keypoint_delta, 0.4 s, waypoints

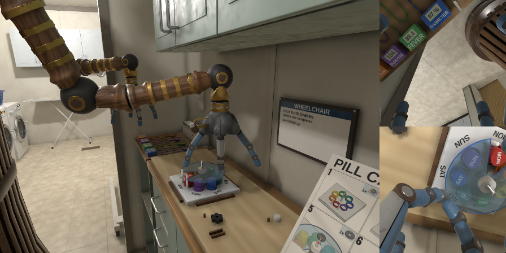R 94 319 720, 1 100 -1, 10 0 100, 8, tips 0 -15 178, 116 0 177, 0 13 176, -121 0 175. L -293 257 1175, 0 100 0, 43 0 -90, 195, tips 0 110 179, 110 0 179, 0 -110 179, -110 0 179. Base. Camera 457, -1 25 97, 100 3 0

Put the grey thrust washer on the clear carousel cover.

R452486552499500510494499494t500503498i500500500m500496498r506500502 L500500500500500500500500500 B500500500
